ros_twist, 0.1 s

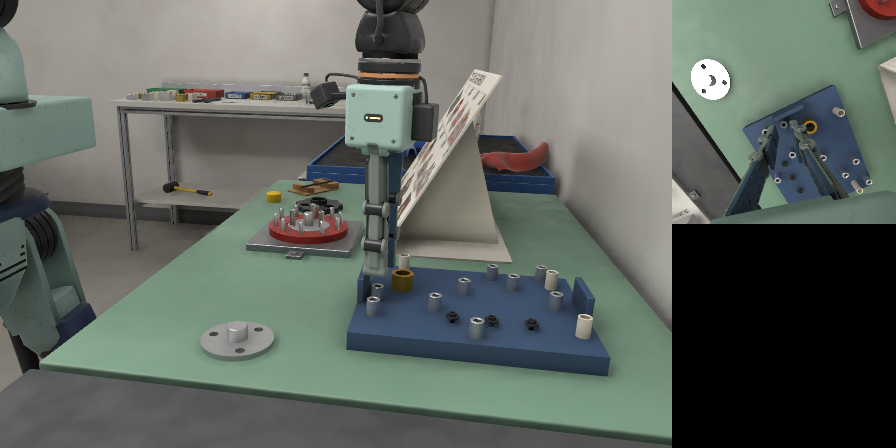R 585 -88 927, 0 0 -100, 21 98 0, 23. Base. Camera 623 -681 1137, -14 95 -29, 99 15 2

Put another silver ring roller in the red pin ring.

twist: {linear: {x: 0.002, y: -0.012, z: -0.072}, angular: {x: 0.00, y: 0.00, z: 0.00}}
gripper: {position: 0.023}
cmd_vel: {linear: {x: 0.000, y: 0.000}, angular: {z: 0.00}}
